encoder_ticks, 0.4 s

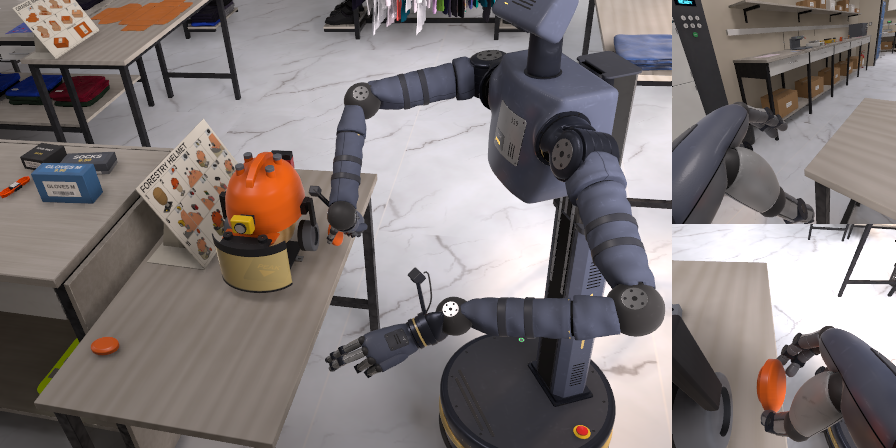R joints 86 12 -127 78 90 -97 -141, 506 -214 90, 33 -38 -86, -79 -61 -3, 49, tips 15 14 124, 24 80 125, 6 75 125, -10 41 64, -22 39 58. L joints 20 68 -39 107 -1 -28 108, 599 342 197, 56 -39 -74, -82 -41 -40, 88, tips 15 4 125, 24 -98 126, 7 -99 125, -10 -40 66, -21 -39 59. Torso joints 736. Base. Camera 749 1227 1163, -13 -80 -58, -97 23 -9
3027,2188,602,2930,3067,945,446,49,15,14,124,24,80,125,6,75,125,-10,41,64,-22,39,58,2276,2817,1599,3264,2041,1731,3272,88,15,4,125,24,-98,126,7,-99,125,-10,-40,66,-21,-39,59,736,0,0,2048

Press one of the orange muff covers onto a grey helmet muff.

3037,2187,601,2958,2945,972,360,35,16,17,125,24,76,125,6,76,125,-10,41,63,-22,40,57,2278,2820,1598,3267,2046,1730,3271,88,15,5,125,24,-99,126,7,-99,125,-10,-40,66,-21,-39,58,734,0,0,2048
